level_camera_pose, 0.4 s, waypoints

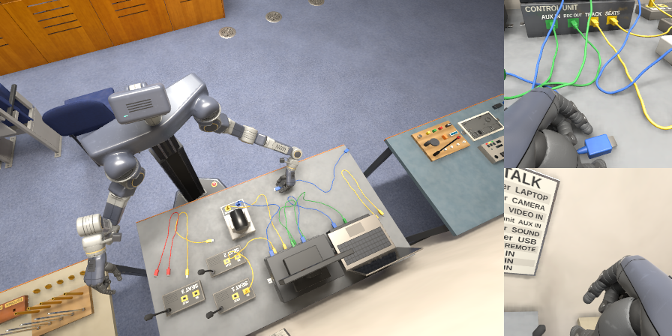R -487 998 11, 29 89 -37, -13 -34 -93, 17, tips 15 25 125, 15 69 126, 7 43 75, -10 40 66, -22 39 60. L 165 1461 556, -57 79 -23, -37 0 93, 19, tips 15 -23 124, 15 -71 126, 7 -44 74, -10 -40 66, -21 -39 60. Base. Camera 1477, 0 90 43, 100 0 0
R378750253529589463487466407017t500500500i500500500m500500500r500500500l500500500 L541865389443579477463500593019t500500500i500500500m500500500r500500500l500500500 B500500500

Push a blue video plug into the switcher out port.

R378750253529589465488467406017i500500499 L541866389443579476462500592012t500495500i499506500
